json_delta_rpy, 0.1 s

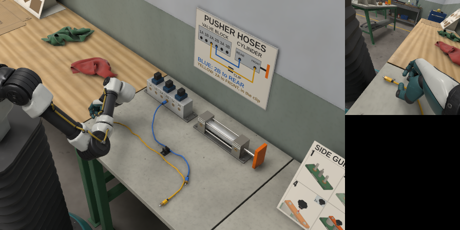R 330 -257 45, -37 22 -90, 50 87 0, 10, tips 18 29 107, 17 65 108, 6 44 74, -10 40 66, -22 39 60. Base. Camera -916 -917 1361, 71 18 -68, 24 -97 0

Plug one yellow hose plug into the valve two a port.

{"arm": {"position": {"x": -2.0, "y": 1.6, "z": -2.1}}}
